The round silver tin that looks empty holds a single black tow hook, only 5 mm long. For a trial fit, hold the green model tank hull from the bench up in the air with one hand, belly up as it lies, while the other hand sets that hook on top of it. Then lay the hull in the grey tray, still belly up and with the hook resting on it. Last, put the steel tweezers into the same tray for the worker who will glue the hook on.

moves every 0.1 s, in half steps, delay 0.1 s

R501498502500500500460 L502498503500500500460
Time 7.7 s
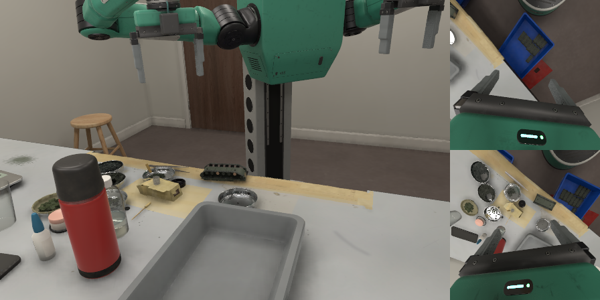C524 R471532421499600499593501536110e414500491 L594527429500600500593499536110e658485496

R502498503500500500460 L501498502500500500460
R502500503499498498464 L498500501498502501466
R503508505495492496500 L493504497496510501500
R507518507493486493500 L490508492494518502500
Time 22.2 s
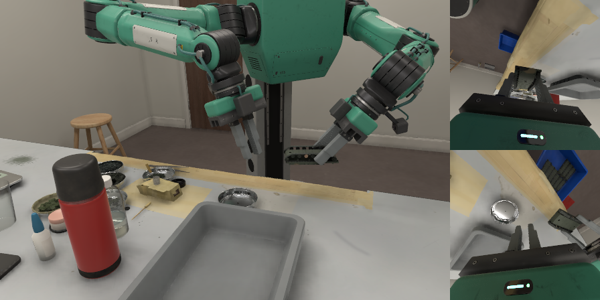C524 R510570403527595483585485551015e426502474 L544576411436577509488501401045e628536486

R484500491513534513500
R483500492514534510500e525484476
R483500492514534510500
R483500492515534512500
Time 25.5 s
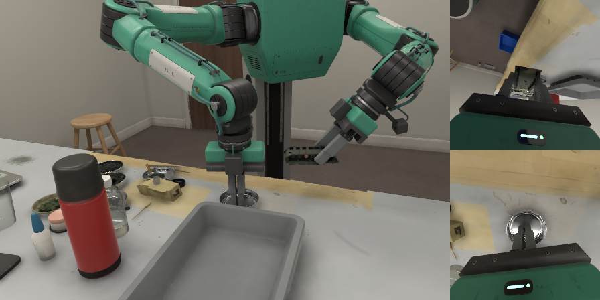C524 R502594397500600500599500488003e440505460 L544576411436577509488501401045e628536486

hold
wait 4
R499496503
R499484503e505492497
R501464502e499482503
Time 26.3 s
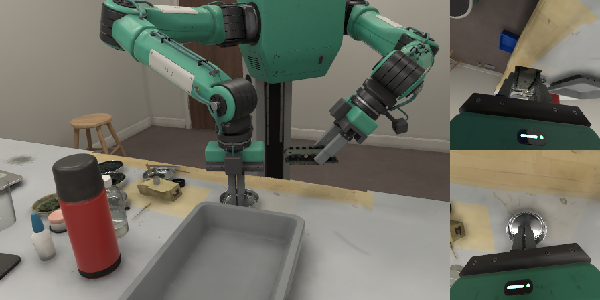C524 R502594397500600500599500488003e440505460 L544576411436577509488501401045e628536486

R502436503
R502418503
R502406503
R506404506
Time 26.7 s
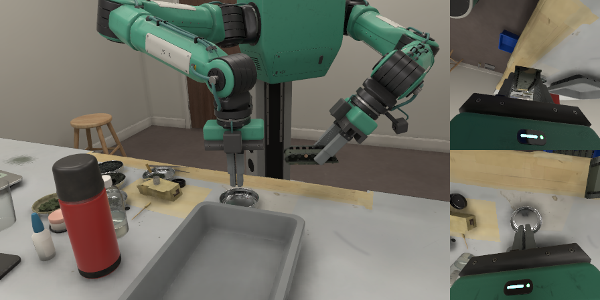C524 R502583397500600500599500488003e439501462 L544576411436577509488501401045e629536486

R522418514e504472502
R538440525e514474493
R560462537e523480484
R576484545e530484480
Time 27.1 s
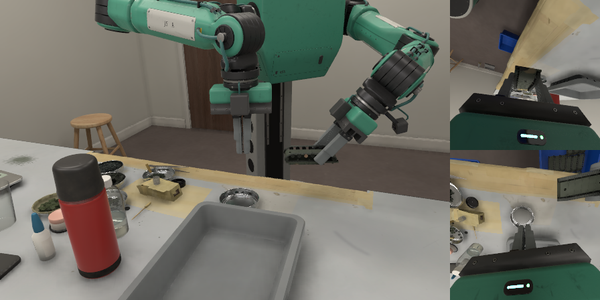C524 R507565401500600500599500488003e438496463 L544576411436577509488501401045e628536486

R581496549e537486476
R583498548
R574504539
R564512527
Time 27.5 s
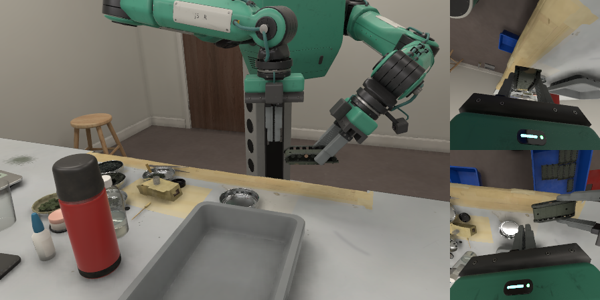C524 R524565410500600500599500488003e445492459 L544576411436577509488501401045e628536486

R545514513
R532512505
R518508502
R508502502
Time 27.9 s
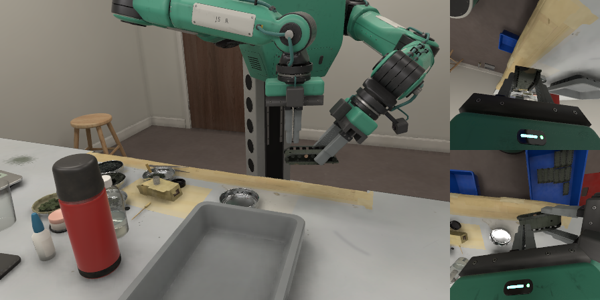C524 R533568412500600500599500488003e451492454 L544576411436577509488501401045e628536486

hold
R501498502
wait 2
R506502501
R509506499
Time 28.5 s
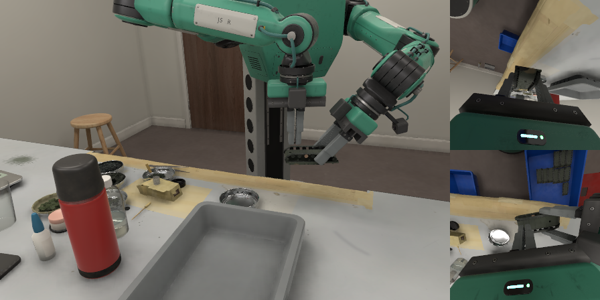C524 R534568412500600500599500488003e452493454 L544576411436577509488501401045e628536486

R512512497
R511518495
R508518497e513504491
R504516502e510502493
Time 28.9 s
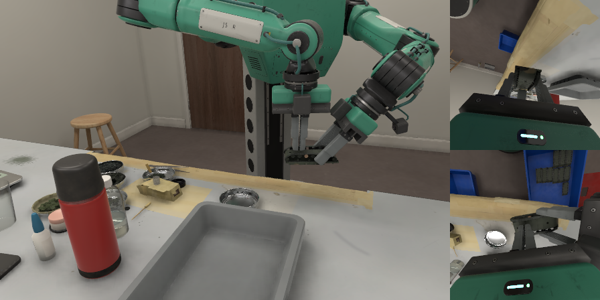C524 R536572411500600500599500488003e455494452 L544576411436577509488501401045e628536486

R502508503
R502504503
L499496503498500501500
hold
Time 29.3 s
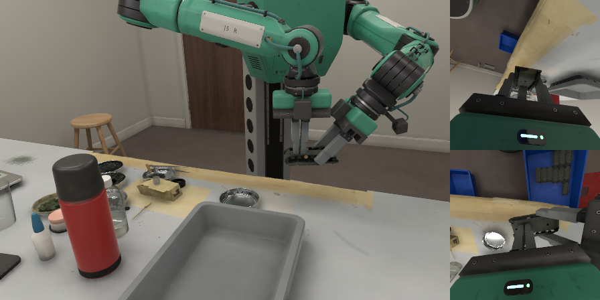C524 R536574411500600500599500488003e455494452 L544577411437577509488501401045e628536486

L502496503
hold
R499500503500500500512
hold
hold
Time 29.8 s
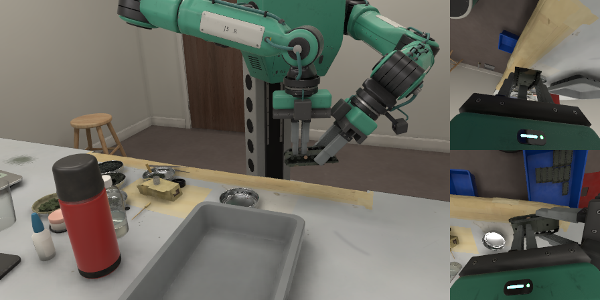C524 R536574411500600500599500488014e455494452 L544577411436577508488500401045e629536486

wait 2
R502492503
R501484502
R497468502
R492456503
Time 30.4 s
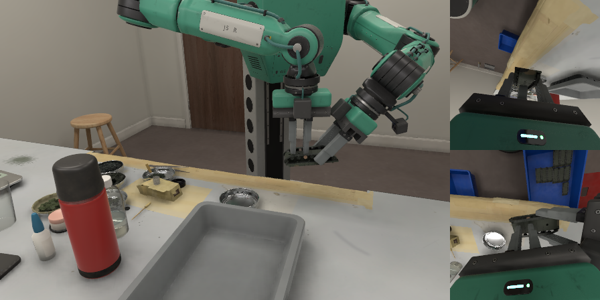C524 R536573411500600500599500488015e455494452 L544576411436577508487500401045e629536486

R491456504
R492466503
R497480502
hold
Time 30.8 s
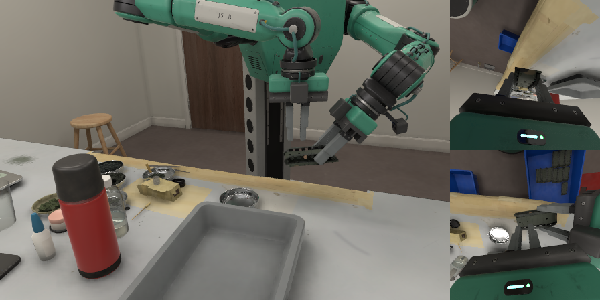C524 R534565411500600500599500488015e453491454 L544576411436576508487500401045e629536486

hold
hold
R501498504500498500540
R499498503499496498540
R499498503495490496540 L499498503499500503500
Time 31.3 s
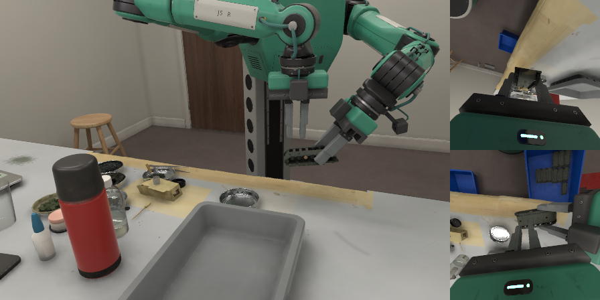C524 R534564411500600500599500488015e452491454 L544576411436577508488500401045e629536486

R498496501492482496540
R498496501490474492540e485500510 L502498503501498504500
R498496501486470490540 L502496503
R498496501486468490526 L502498503501500504500
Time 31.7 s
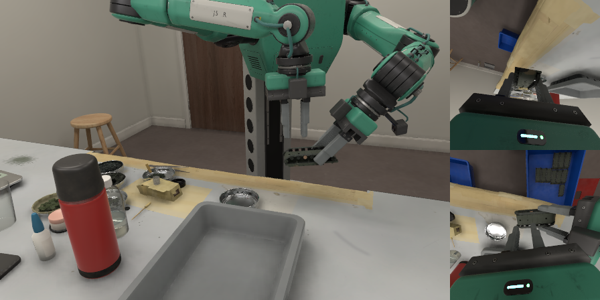C524 R534564411504600496600496501036e449492456 L544576411435575508488500401045e629537486

R497496499486468490500
R497498499488468489500 L499500503501500504500
R498496501486468490500 L499498503501500504500
R497496502486468490500 L499498503501500504500
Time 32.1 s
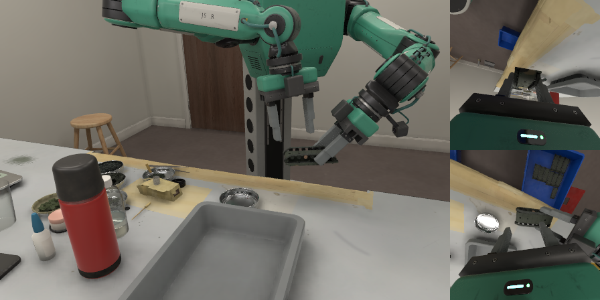C524 R533564411514598488596489525062e443494459 L544577411433574508488500401045e629538487

R498496504486468490500
R497496502488468489500 L501498504499500503500
R498496501486468490500
R499496503486468490500
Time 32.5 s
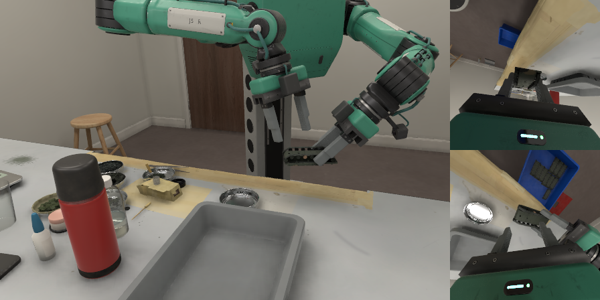C524 R532563411525595483587486548062e437498464 L543577411431572509488500401045e629539487

R499494503486468490500e481508518
R498494504488468489500 Le495490496
R498494504488468489500
R498496504486468490500
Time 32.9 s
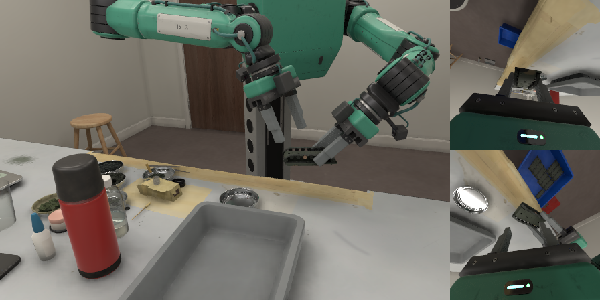C524 R532563411536591481571486569062e432500468 L543577411431572509488500401045e630538487

R498496504486468490500
R498494504485466488500
R498494504485468488500
R497496507486468490500
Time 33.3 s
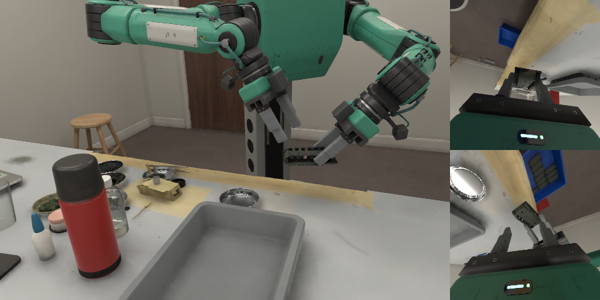C524 R531562411548586482552489585062e427503472 L543577411431572509488500401045e630538487

R499494506488468489500
R498494504488468489500
R498494504486468490500
R499496506487472492500
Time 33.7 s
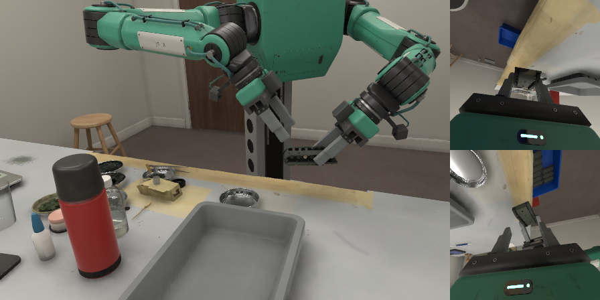C524 R530562411558581487530494595062e424506475 L543577411431572509488500401045e630538487

R499496506491478494500
R499496506495486496500
R501498504496492498500
hold
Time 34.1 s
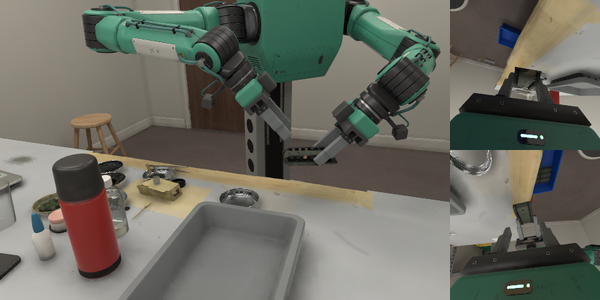C524 R530561412563577492513499599062e423508476 L543577411431572509488500401045e630538487

R501498502500500500500
hold
hold
R507506503
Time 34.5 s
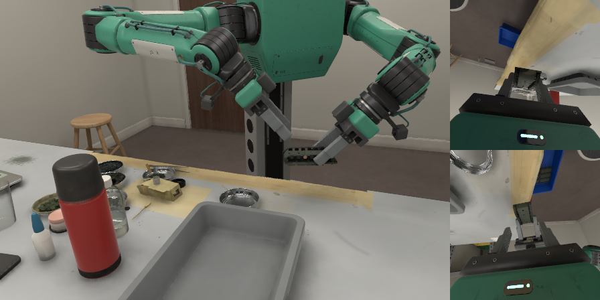C524 R530561412564577492512500599062e423508476 L543577411431572509488500401045e630538487

R511518502
R516534502500498500500
R514544500
R511546502e517504482
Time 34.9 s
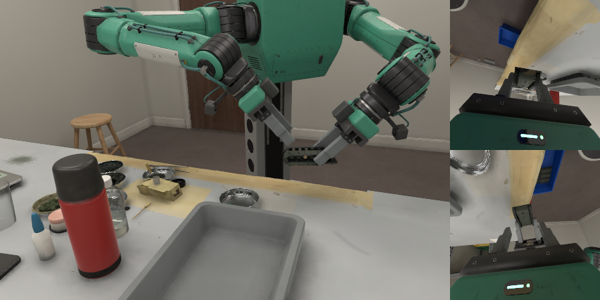C524 R531564412564577492512500599062e425509475 L543577411431572509488500401045e630538487

R506540501
R503528501
R499518503
hold
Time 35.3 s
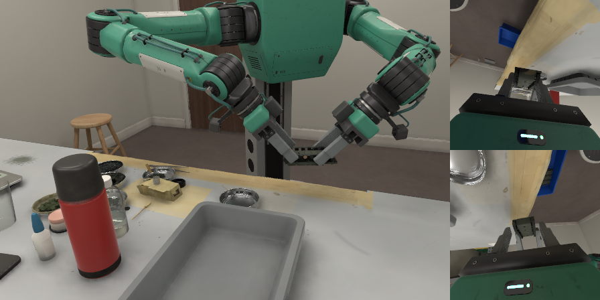C524 R533574412564576493511500599062e427510472 L543577411431572509488500401045e630538487

R502500503
R502498503
hold
R499498503500500500478
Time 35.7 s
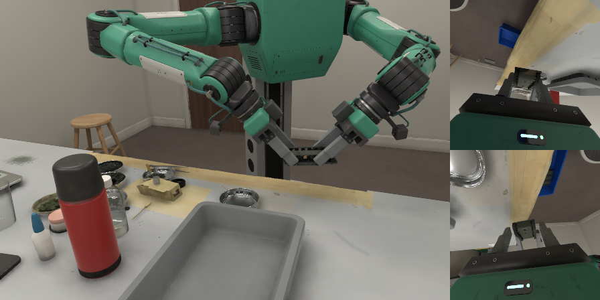C524 R533576412564576493511500599062e427511472 L543577411431572509488500401045e630538487

hold
R501496502
hold
hold
R501498502500500500493
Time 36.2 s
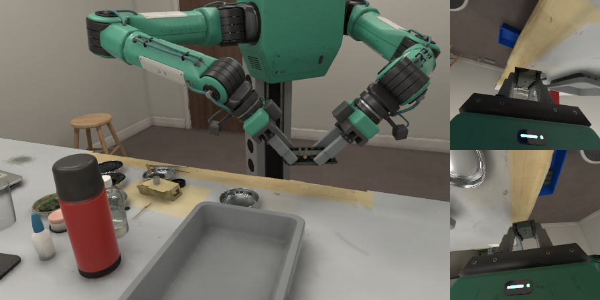C524 R533576412564576493511500599045e427511472 L543577411431572509488500401045e630538487

R501498502500500500504
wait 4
L501498502500500500519
hold
hold
hold
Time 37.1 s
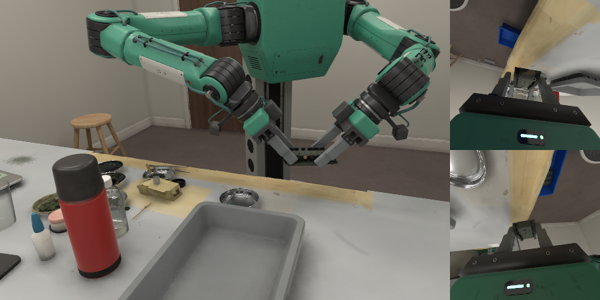C524 R533576412564576493511500599044e427511472 L543577411431572509488500401064e630538487

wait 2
L502496503
L505492504
L514482503
L526470502
R501496502 L542454501
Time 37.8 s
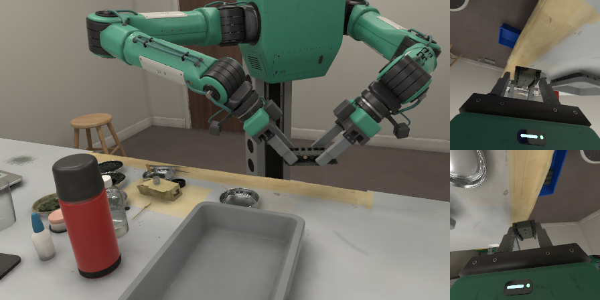C524 R533576412564576493511500599044e427511472 L545575411431572509488500401064e631537487

R500496500500502500500 L556440501
R497496492500510500500 L567430503
R491496482498518501500 L575424505
R486496471498526501500 L574426506
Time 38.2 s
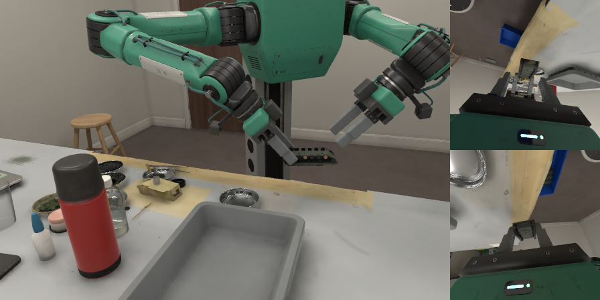C524 R533575411564576491514499599044e427510472 L555564411431572508488500401064e640533487

R482496462500532500500 L562438507e538470506
R480498456500536500500 L545454506e527472504
R479498454500538500500 L525474505e511486502
R477496455500540500500 L512488504
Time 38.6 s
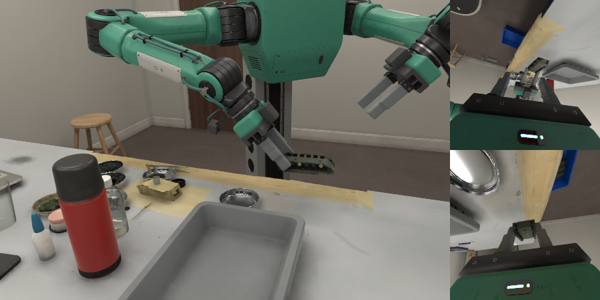C524 R529575403560577478535500594044e426510473 L568551411431572508488500401064e649527489

R477496455498538501500
R477496455498538501500
R477496458500538500500
R476496456500540500500e511492488
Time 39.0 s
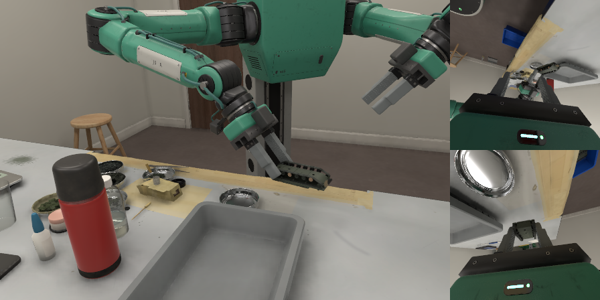C524 R524575393551577462560500580044e427509472 L570550412431572509488500401064e650526489

R477496458500540500500e518492481
R477496458500538500500e520494479
R474496457500538500500
R474496457498538501500
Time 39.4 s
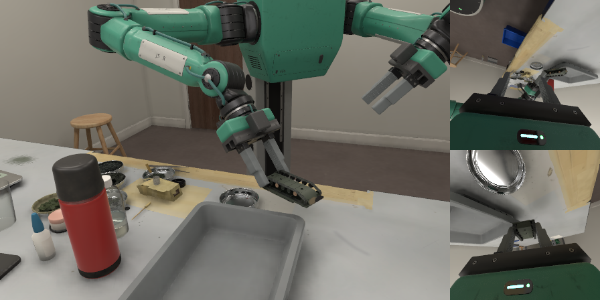C524 R519575383539577449580500560044e429507470 L570550412431572509488500401064e650526489

R477496458498538501500
R475496459500540500500
R476496461500538500500
R475494459498538501500
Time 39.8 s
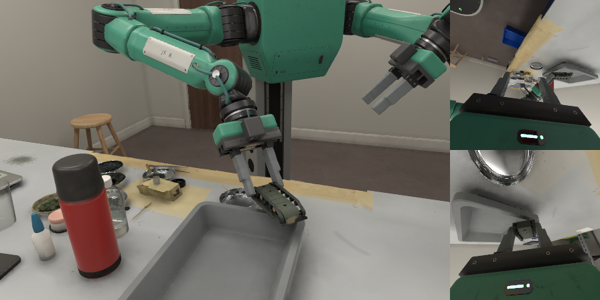C524 R514575373523577440593500535044e433507466 L570550412431572509488500401064e650526489

R475496459498538501500
R474496462500538500500e534492472
R474496462500538500500
R477494465498536501500
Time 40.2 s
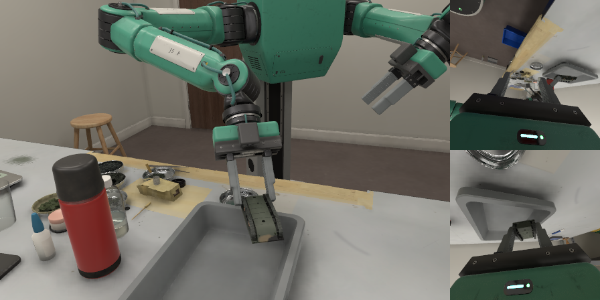C524 R508575364506577436600500508044e439507461 L570550412431572509488500401064e650527489

R480494470498530501500
R485496481500522500500
R492496491500512500500
R497496499500504500500
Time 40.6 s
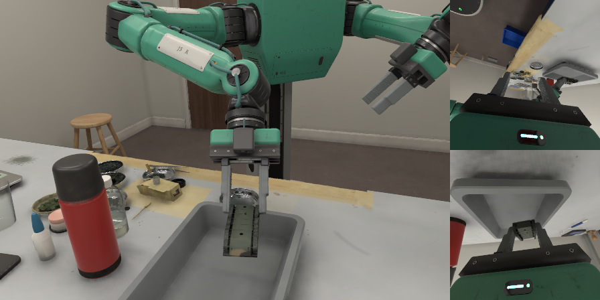C524 R504574357491577436599500486044e444506457 L570550412431572509488500401064e650527489

hold
R501498502
R501498502
hold
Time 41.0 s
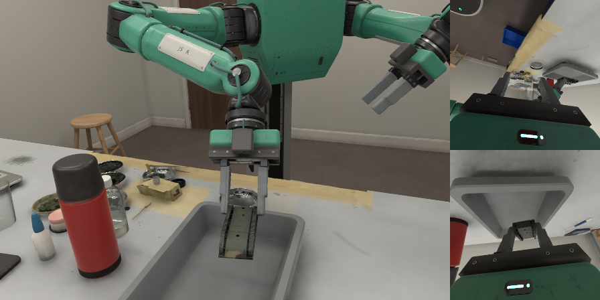C524 R503574357490577437599500484044e445506456 L570550412431572509488500401064e650527489

R501502502
R500510500
R499524498
R499538496
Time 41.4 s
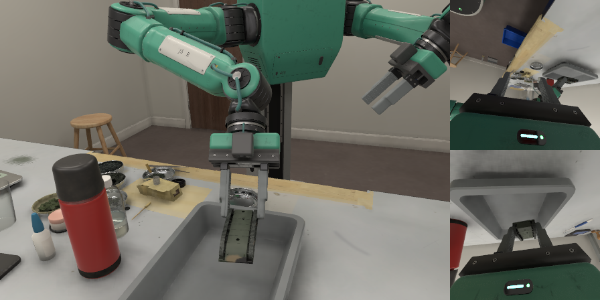C524 R503576356490577437599500484044e445507456 L570550412431572509488500401064e650527489

R499544496
R498544497
R500536500e515510490
R500528500 L501496504
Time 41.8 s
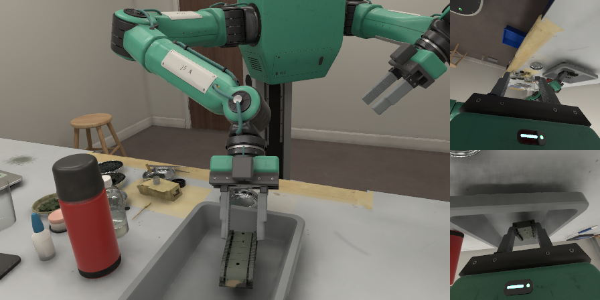C524 R503586355490577437599500484044e447511454 L570550412431572509488501401064e650527489

R501520502
R501514504
R502506503
R501506502
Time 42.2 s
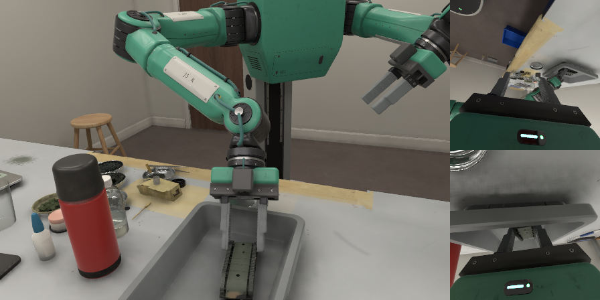C524 R503590355490576436599499484044e448512454 L570550412431572509488500401064e650527489

R501506502501500502500
hold
hold
R499504503501500502514
R499498503
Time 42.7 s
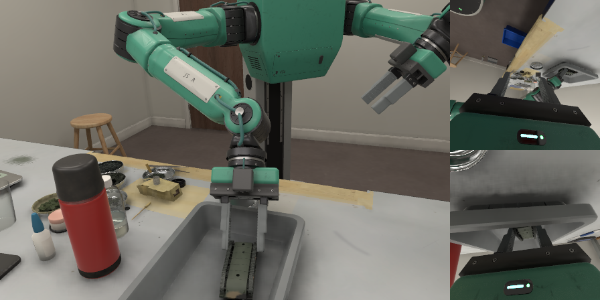C524 R503590355490576436599500484044e449512453 L570550412431572509488500401064e650526489

R499488503 L501498502
R502474503500500500500
R502448503
R502432503
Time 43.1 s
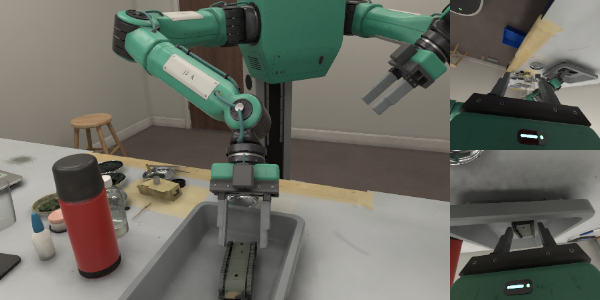C524 R503587355490577437599500484058e448512454 L570550411431572509488501401064e650527489

R499434503e498478501
R501450502e502480499
R501470502
hold
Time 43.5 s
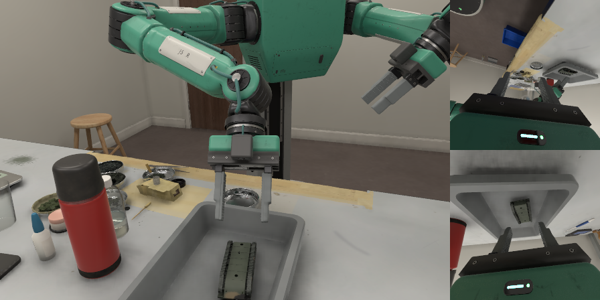C524 R503575355490577437599500484058e446507455 L570550412431572509488500401064e650526489

hold
hold
R500496507500498500460
R497494514503496501460
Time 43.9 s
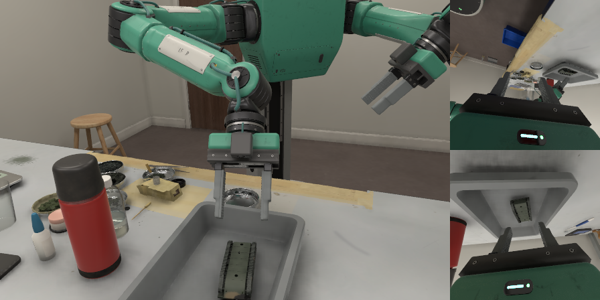C524 R503575355490577437599500484058e446506455 L570550412431572509488501401064e650526489

R488492532506490501470
R478490550510482501500
R468490572516476502500
R464488584518470502500
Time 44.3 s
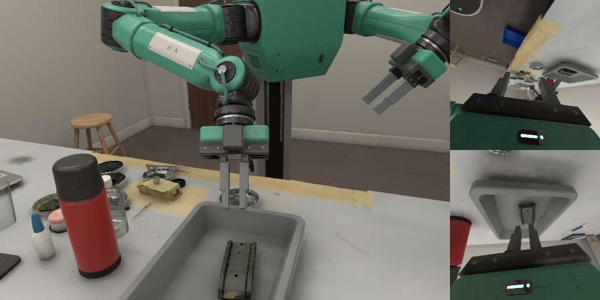C524 R499574363495580440600501494016e440506460 L570550412431572509488501401064e650526489

R464488591520468501500e437498561
R463488592520468501500e441498563
R461488593520468501500
R461488593520468501500
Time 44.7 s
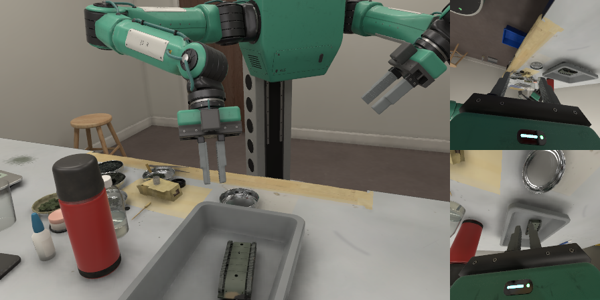C524 R492572379505587450599502514016e426506473 L570550412431572509488500401064e650526489

R458490593519466504500
R457494591519466507500
R452500590518468509500
R449502589517468511500
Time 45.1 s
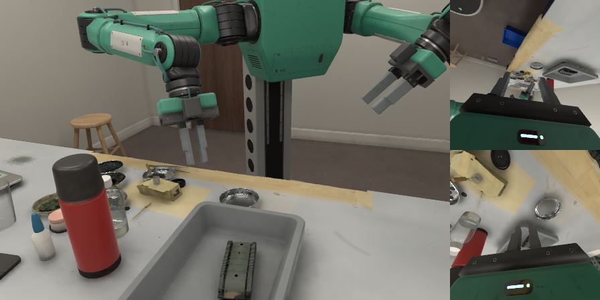C524 R482570400513593466592502540016e415509488 L570550412431572509488501401064e650526489

R449506589515468512500
R446506589515466512500
R445506587516466513500
R447506586516468513500e482522560
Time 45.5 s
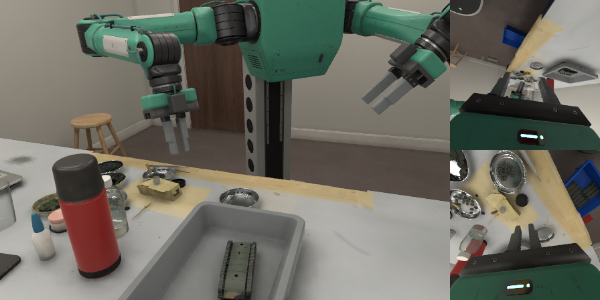C524 R470572418512597479579503561016e408513503 L570550412431572509488501401064e650526489

R447506586515468512500e483526562
R447506586515468512500e484522563
R445508587516468513500e488518561
R450510579513470513500
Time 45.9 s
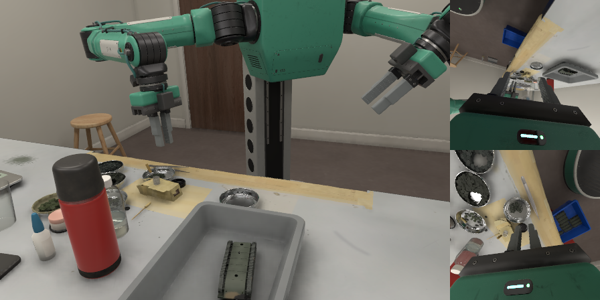C524 R459574436506599492563502578016e404518517 L570550412431572509488501401064e650526489

R460518563511476509500
R471528546507484507500
R484534527505492504500
R494534513
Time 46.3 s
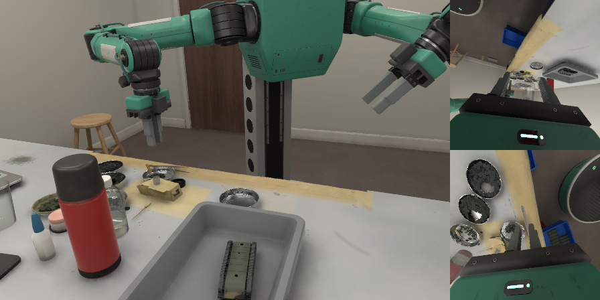C524 R451578447501600499550500586016e403520528 L570550412431572509488500401064e650526489

R498524504501498502500
R501512502
hold
hold
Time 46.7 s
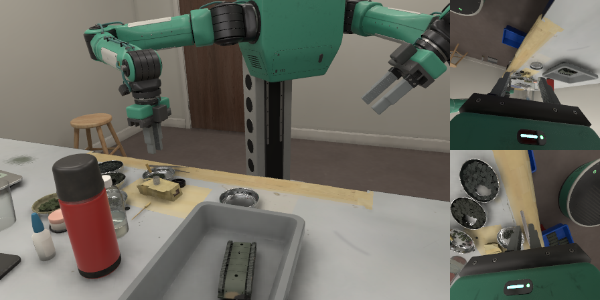C524 R450584448500600500548500588016e403519528 L570550412431572509488501401064e650526489

hold
R498504501
R497510502e500506500
R495522503500498500500
R494528502
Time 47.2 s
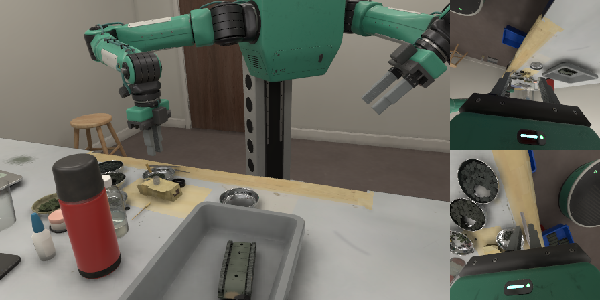C524 R450585448500600500548500588016e403520529 L570550412431572509488501401064e650526489

R495532503500498500500
R498530504
R499524503
R501518502
